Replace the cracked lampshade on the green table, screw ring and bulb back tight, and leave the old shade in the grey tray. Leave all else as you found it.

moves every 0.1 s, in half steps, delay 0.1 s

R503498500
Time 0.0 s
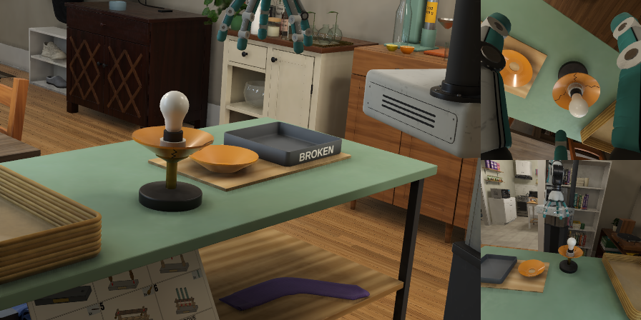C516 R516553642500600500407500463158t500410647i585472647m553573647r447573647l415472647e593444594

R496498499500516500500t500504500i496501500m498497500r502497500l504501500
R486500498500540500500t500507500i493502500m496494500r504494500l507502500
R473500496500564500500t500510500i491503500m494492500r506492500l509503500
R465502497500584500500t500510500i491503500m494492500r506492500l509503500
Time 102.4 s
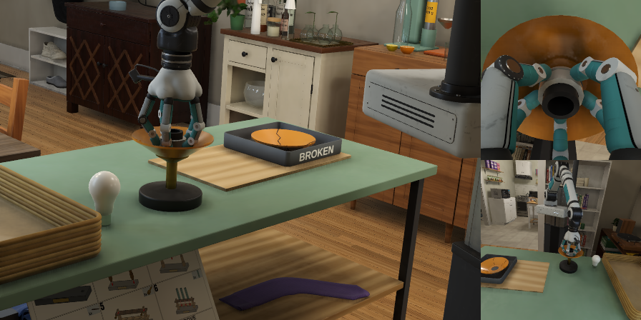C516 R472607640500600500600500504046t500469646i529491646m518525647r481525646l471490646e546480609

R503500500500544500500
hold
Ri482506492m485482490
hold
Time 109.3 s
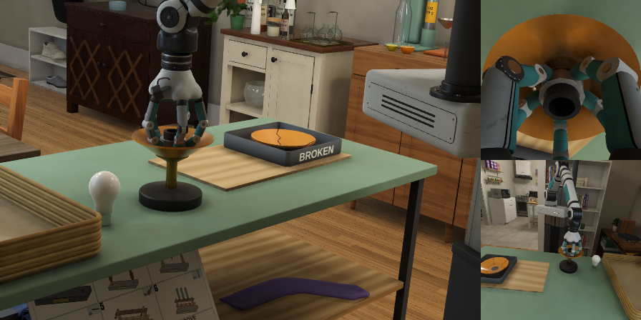C516 R473607639500600500476500597046t500470646i530490646m519526646r481525646l472491646e546480608

R501500501500604500500
R501500501500604500500
R501500501501604501500
R501500501501604501500
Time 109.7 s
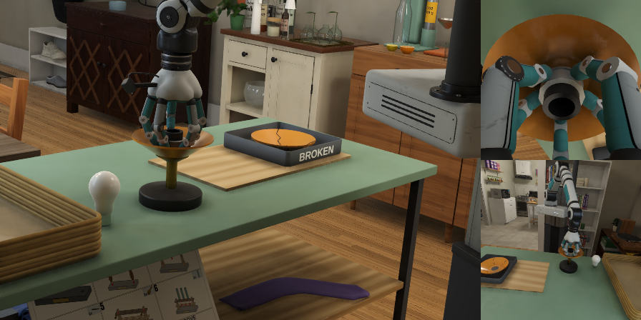C516 R472607639500600499553500585046t500469646i530490646m519525646r481525646l472491646e546481609

R501500501500602500500
R503500500500604500500
R503500500500598500500
R503500500500584500500
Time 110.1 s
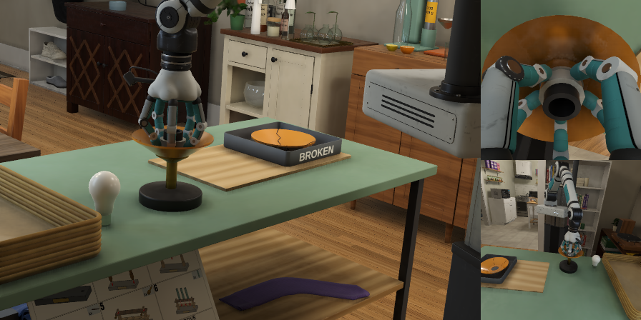C516 R472607639500600500598500522046t500469646i530490646m519525646r482525646l472491646e546481609

R504500501500560500500
R504500501500528500500
hold
hold
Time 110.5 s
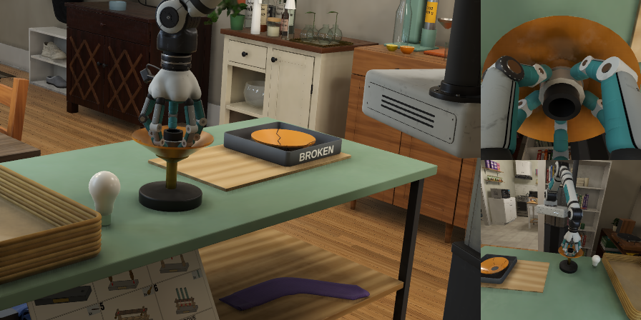C516 R472607639500600500597500477046t500469646i530490646m519525646r482525646l472491646e546481609

R504498501t500511496i485504494m490487494r510487494l516505493
R504496501t500504499i495501498m496495498r504496498l506502498
Rt500499500i501500500m500501500r500501500l499500500
hold
Rm500501500r500500499
R503498500500494500500t500500499i501500500m501500500r500500499l500500499
R503498500501466501500t500498500i503499500m502502500r499502500l498499500
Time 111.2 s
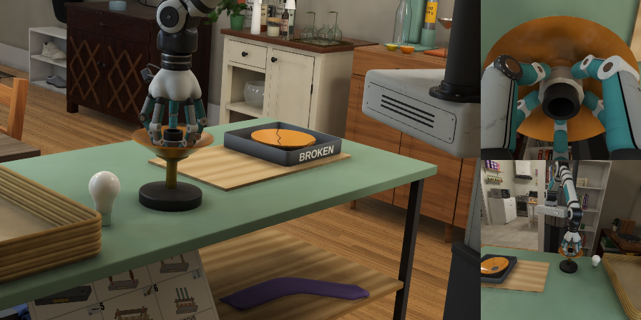C516 R472607640500600499597500477051t500467646i532490646m520527647r480527646l469490647e546481609

R503496500501434501500t500493500i507498500m504505500r497506500l492498500
R504496498500412500500t500493500m503505500r496507500l491498500
R503498497500402500500i503499500r497504500l494498499
R501498499500398500500r499501500l498499500
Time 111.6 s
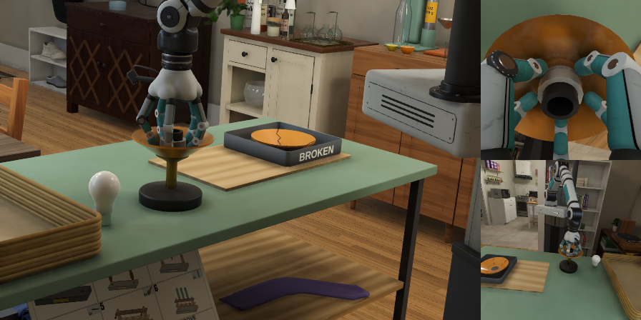C516 R473607640500600500595500530063t500461646i538488646m523531647r477532646l462488647e547480609

R501498499500396500500
R503498500500396500500l501500500
R503498500500396500500
R503496500500396500500
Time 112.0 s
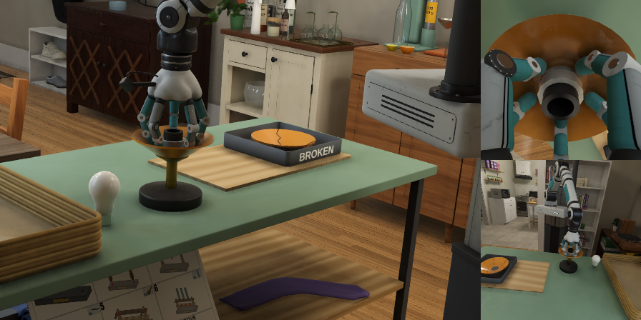C516 R472607640500600500545500589064t500460646i538488646m524532647r476533646l461487647e546481609

R504496498500396500500
R503498497500396500500
R501498499499396501500
R503498500499398501500
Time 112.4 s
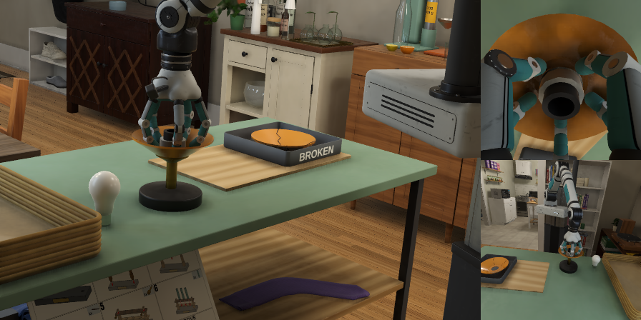C516 R472607639500600500467500594064t500460646i538488646m524532647r476533646l462487646e546480608

R503498500501398501500
R501498499501396501500
R503496497500396500500
R503496500500396500500
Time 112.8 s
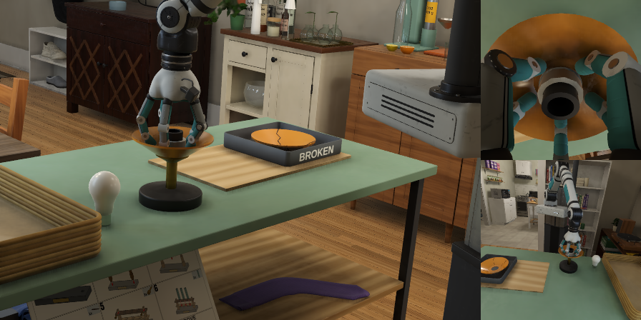C516 R472607639500600500410500543064t500460646i538488646m524532647r476533646l462487646e546480609

R503498500500396500500
R503498500500396500500
R503498497500396500500
R503498497501398501500
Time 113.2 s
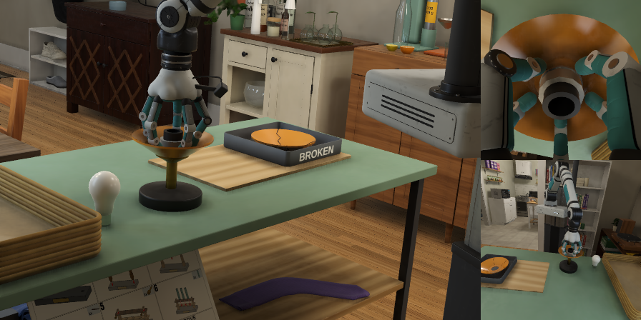C516 R472607640500600499406500465064t500460646i538488646m524532647r476533646l462487646e546481609

R503498500501398501500
R503496500500398500500
R503498500500408500500
R501498499500426500500
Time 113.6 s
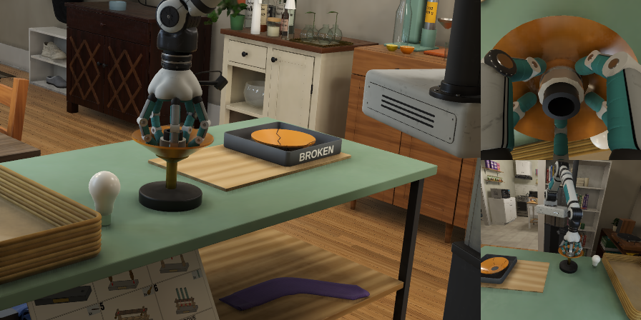C516 R472607640500600500458500409064t500460646i538488646m524532647r476533646l462487646e546480609

R503498497500458500500
R504498498501486501500
hold
R503496500500500500500
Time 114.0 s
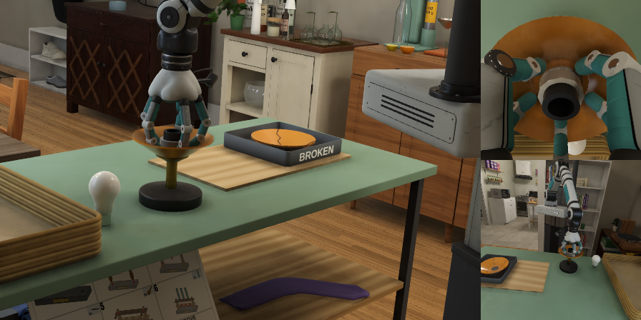C516 R472607640500600500484500401064t500460646i538488646m524532647r476533646l462487646e546480609

hold
R501498499
hold
hold
Rt500502500i498501500m498497500r502498500l503501500
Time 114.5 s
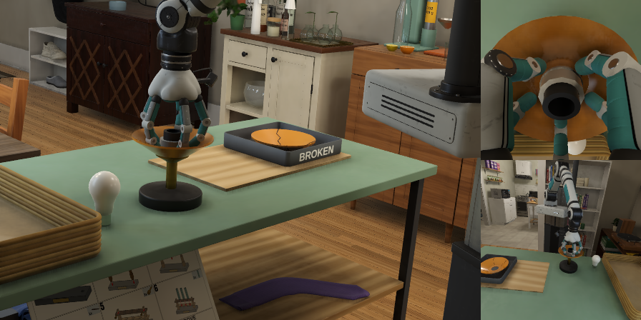C516 R472607640500600500484500401064t500460646i538488646m524532647r476533646l462487646e546481609

Rt500504500i496501500m497496500r503497500l504502500
Rm497496500r503497500l504502500
Rt500504500i496501500m497496500r502496500l504501500
Rt500504500i497501500m497496500r502496500l504501500
Ri497501500m497496500r502496500l504501500
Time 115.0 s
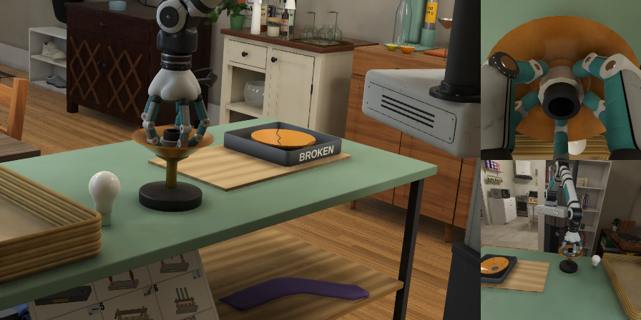C516 R472607640500600500484500401055t500464646i534489646m521528647r479529646l466489646e546481609

Rt500504500i497501500m499499500r503497500l504501500
Ri496501500r500501500l504501500
Rt500499500i499500500m498498499r501499500l501500500
Rt500505498i492503497m493490496r506492497l508503497
Rt500511496i484505493m488484492r511485493l516505493
Rt500514494i480507490m486481489r513482490l521507490
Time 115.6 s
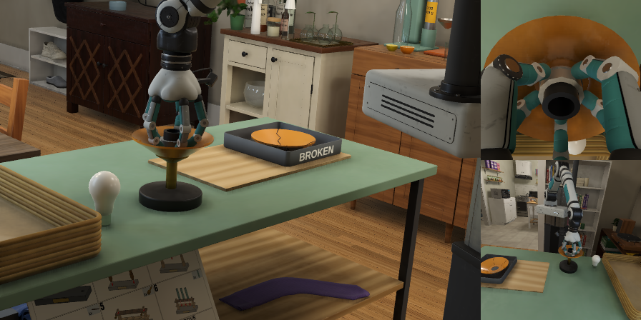C516 R472607639500600500484500401048t500468646i531490646m519525647r481526646l470490646e546481609

R503498500500518500500l520507490
R503500500500548500500i481506491
R503500500500574500500
R503500500500592500500
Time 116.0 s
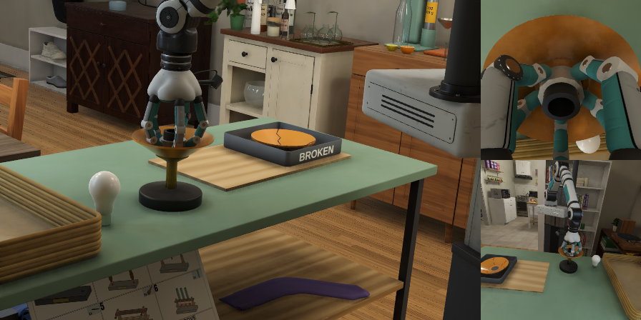C516 R472607640500600500460500408046t500469646i530490646m519525646r482525646l471490646e546481609

R504500498500600500500
R504500498500602500500
R504500498500604500500
R504500498500604500500
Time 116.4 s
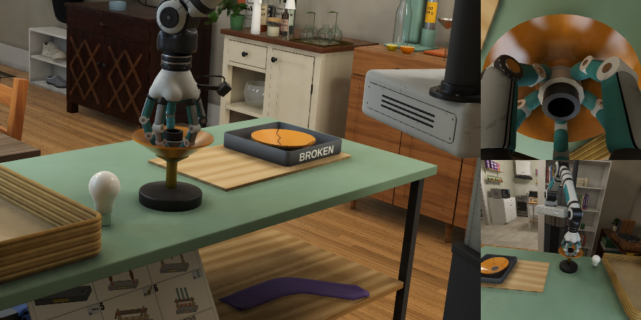C516 R472607640500600500408500461046t500469646i530490646m519525646r482525646l471490646e546481609

R504500498500604500500
R504500498500604500500
R501500499500604500500
R501500499500604500500
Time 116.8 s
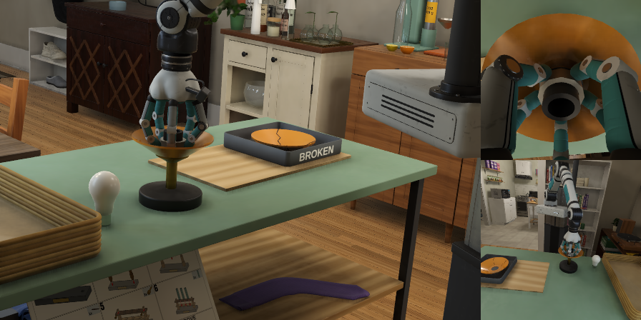C516 R472607640500600500408500539046t500469646i530490646m519524646r482525646l471490646e546481609

R503500497500604500500
R503500497500602500500
R501500499500602500500
R501500499500604500500
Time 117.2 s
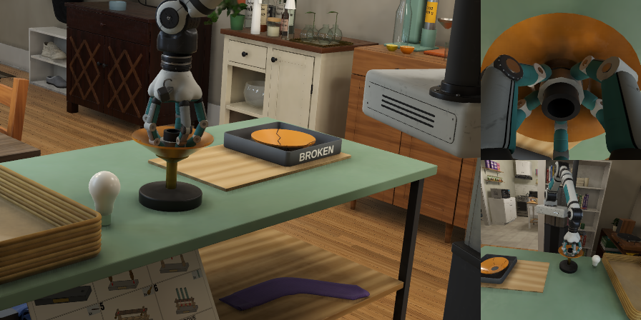C516 R472608640500600500463500593046t500469646i530490646m519524646r482525646l471490646e546481609

R501500499500596500500
R501500499500578500500
R501500499501560501500
R501500499501550501500
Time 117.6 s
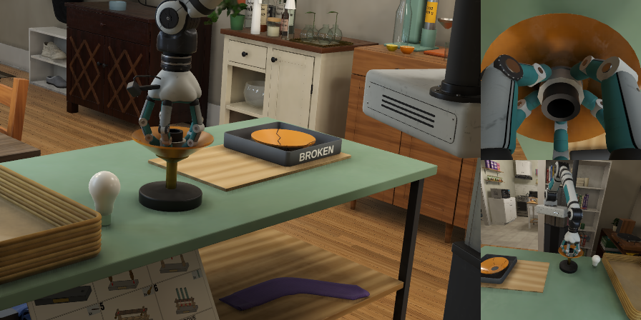C516 R473608640500600500529500596046t500469646i530490646m518524646r482525646l471490646e546481609

R501500499499544501500
R501500499499540501500
R501500499500530500500m485484490r511483491l519506491
R501500499500514500500
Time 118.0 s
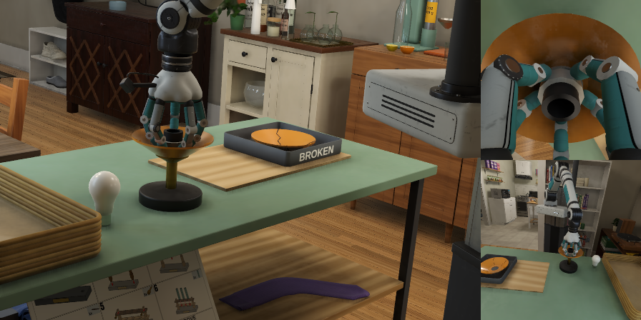C516 R473608640500600500558500582046t500469646i530490646m519524646r482525646l471491646e546481609

hold
hold
R501500499500514500500
R501500499500528500500
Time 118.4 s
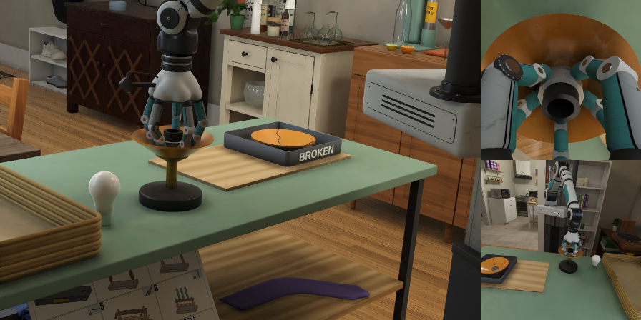C516 R473608640500600500562500579046t500469646i530490646m518524646r482525646l471490646e546481609

R501500499500530500500
R501500499501528501500
R501500499501518501500i482507492l519504491
hold
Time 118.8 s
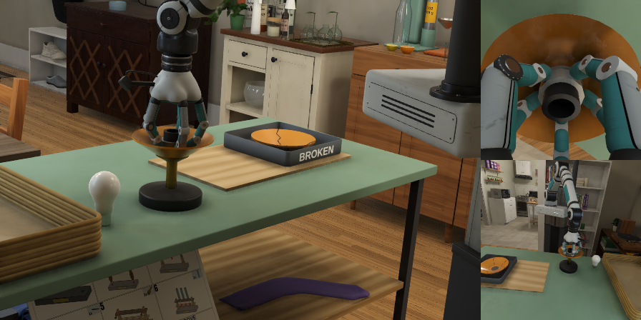C516 R473608639500600500577500564046t500469646i530489646m520524646r483526646l471492646e546481609

hold
R500500500500510500500i482509492m482485490r509482491l519502492
R500500500500518500500
R501500501500514500500
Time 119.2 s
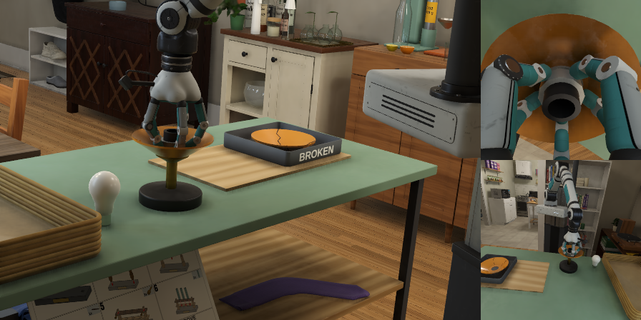C516 R473608639500600500580500560046t500469646i530489646m520524646r483526646l471492646e546481609

Rr508481491l520501491
hold
Ri483510491m481486489l520500491
Rt500510496i487508494m487488493r506486494l515501494
R500498500t500504499i495503498m495496498r502495498l505500498
R500496500t500499500i500500501m500500501r500501500l499500500
Ri501500500m500501500
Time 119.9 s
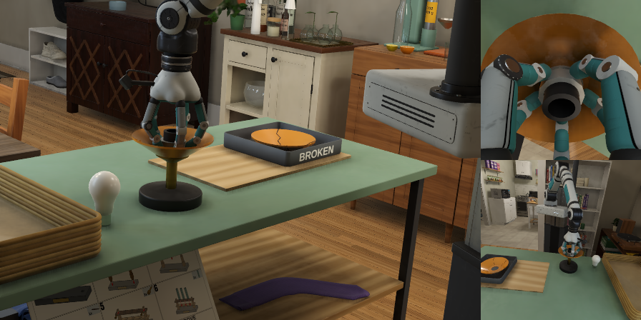C516 R473608639500600500582500558048t500468646i531488646m521524647r483527646l470492646e546481609

Rt500499500r499500500
Rm500501500l500499500
Rt500498500i503499500m501502500r498501500l498498500
Rt500493500i507498501m505508500r495506500l493496500
R503494500t500490500i509498501m505510500r492509500l489495500
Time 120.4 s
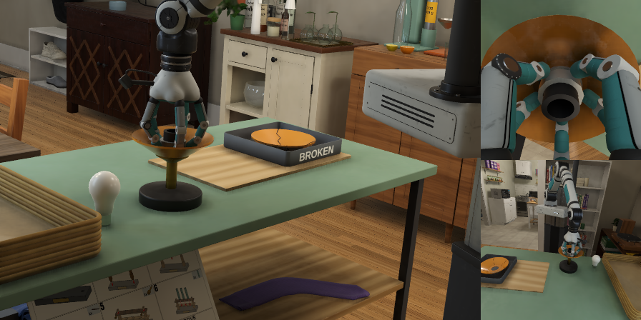C516 R472608640500600500582500557052t500466646i532488646m521525647r481528646l468491646e546481609

R504476498t500493500r494507500l492496500
R503454497499496501500i505500500r497503500l496498500
R497442489499478501500m500502500
R490444479500458500500
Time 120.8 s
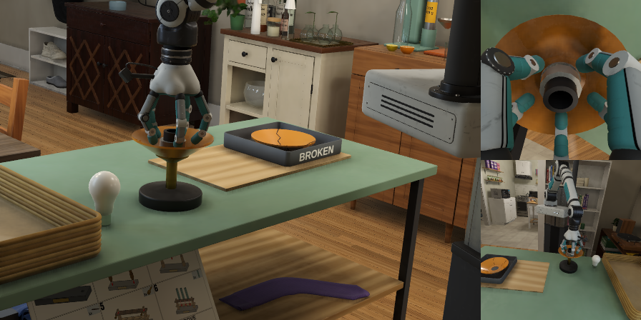C516 R472603639500600500582500558071t500457646i540486647m526535647r474536646l459487646e548478608

R476458464501430499500
R466476449500410500500
R462488442500402500500
R462492442500400500500
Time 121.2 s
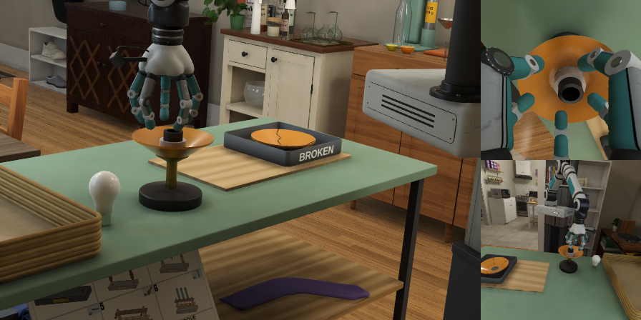C516 R467594632500600500544500590072t500457646i542487647m526536647r474536646l459486646e548475603

R463494443500400500500
R463498443499400501500
R463500440499398501500
R463504440500398500500
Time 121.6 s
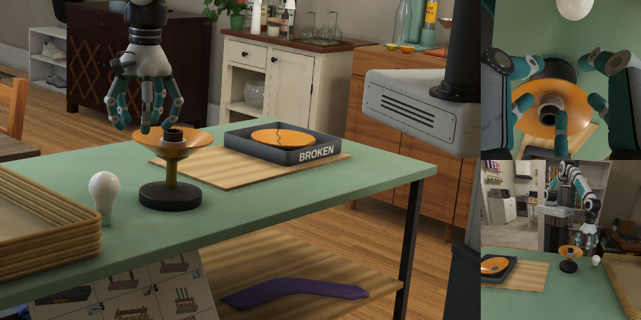C516 R458593619500600500468500595072t500457646i542487647m526536647r474536646l459486646e544479598

R463508443500400500500
R465512444500402500500
R468520450499404501500
R473528458499412501500
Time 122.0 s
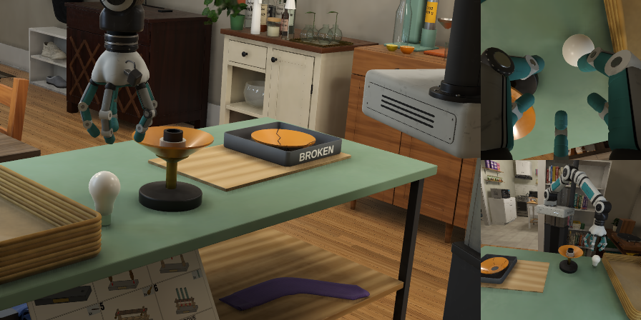C516 R449595607501600500411500546072t500457646i542487647m526536647r474536646l459486646e539485592

R485534475501440501500
R496534490501468501500
R503520497499486501500
R504504498
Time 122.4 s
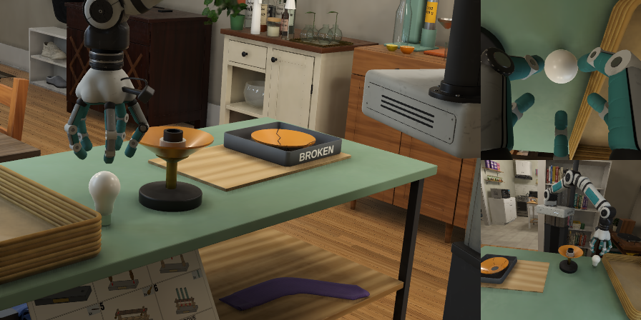C516 R444603601500600500400500499072t500457646i542487647m526536647r474536646l459486646e535493589

hold
hold
R503520500i499500500m500499500r500499500l501500500
R503542500t500503500i495502499m497495499r503496499l504501499
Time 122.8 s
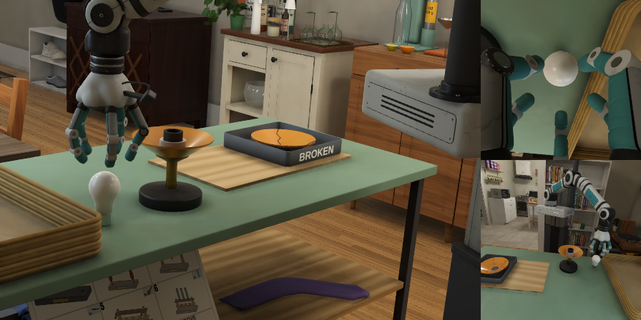C516 R444604601500600500400500498072t500457646i542487647m526536647r474536646l459486646e535493590

R503554500t500500501i499500500m499499500r500499500l501500500
R501552499
R501542499t500499500m501502500
R504528498
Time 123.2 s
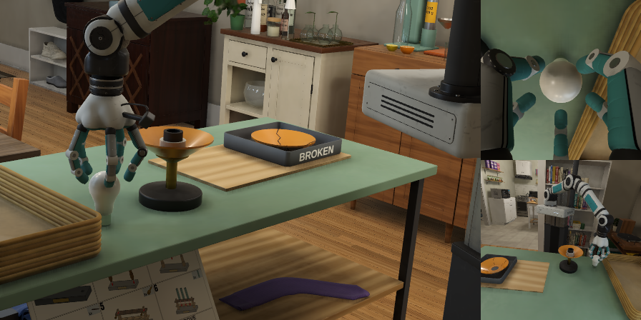C516 R444615601500600500400500498068t500457647i540487646m524534647r475534646l460487646e532500590

R503512500
hold
hold
hold
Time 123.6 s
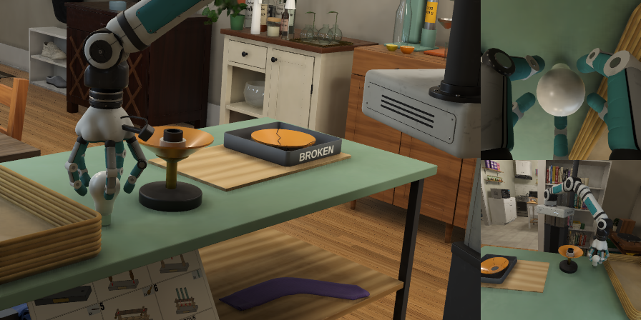C516 R444619601500600500400500498070t500457646i540487647m525535647r475535646l460487646e531502590

Rt500503500i497501500m498497500r502498500l503501500
Rt500505500i495502500m497496500r503496500l504502500
Rm497496500
Rt500505500i495502500m497496500r503496500l504501500
Rt500505500i495501500m497496500r503496500l504501500
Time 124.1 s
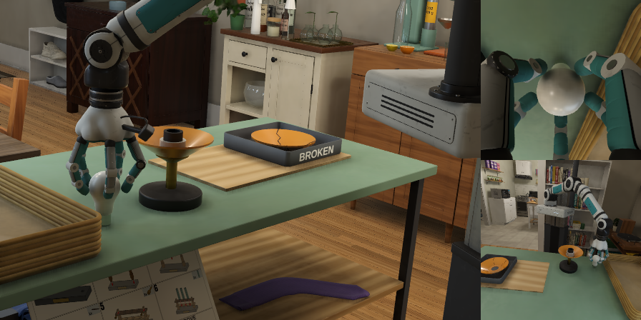C516 R444619601500600500400500498061t500462646i536488647m523531647r477531646l463488646e531502590

Rt500505500i495501500m497496500l504501500
Rt500505500i495502500m497496500r503496500l504501500
Rt500502499i497501499m498497499r502498499l502501499
R504498498t500507497i490503496m494492496r506492496l509503497
Rt500511495i484505493m490486493r510486493l516505494
Rt500513495i482506492m489485492r511485492l518506493
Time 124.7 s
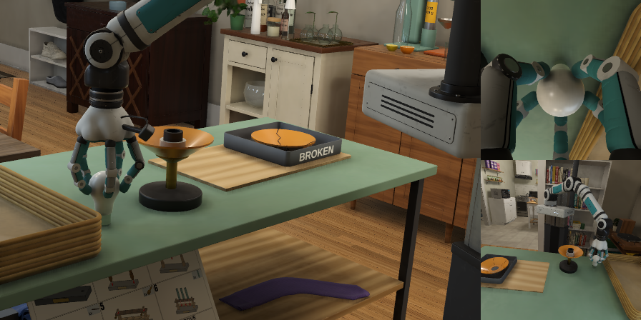C516 R444619601500600500400500498052t500466646i532490647m520528646r480528646l467489646e531502590

Rr511485493
Rl516505493
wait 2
R503474500500490500500
R504448501500474500500
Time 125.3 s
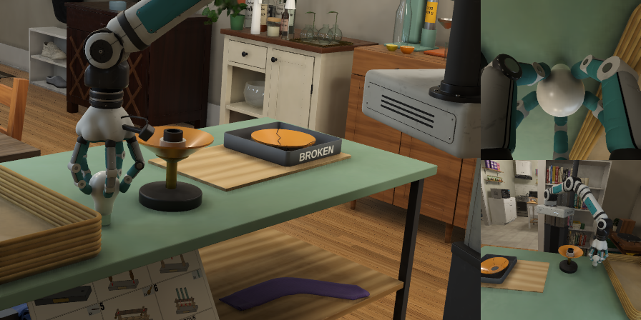C516 R445619601500600500400500497051t500467646i531490646m520527646r480528646l468489646e531502590

R507424504500444500500
R513410510500416500500
R517406519501406501500
R525412529500404500500
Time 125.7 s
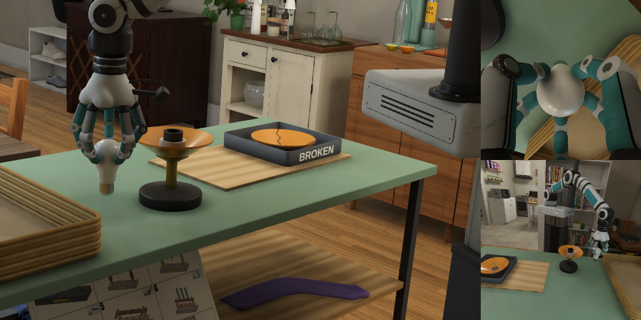C516 R446601603499600500414499450051t500467646i531490646m520527646r480528646l468489646e535492590

R529422539501406499500
R534430546501408499500
R540438551500410500500
R545446557500410500500
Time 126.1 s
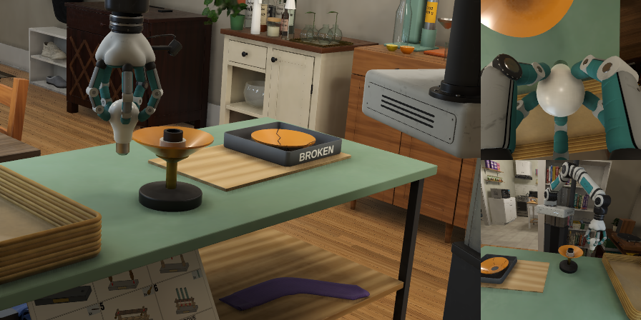C516 R452585612500600500468500405051t500467646i531490646m520527646r480528646l468489646e542480593

R548454560501410499500
R548464562501410499500
R548474565500412500500
R550484567500412500500
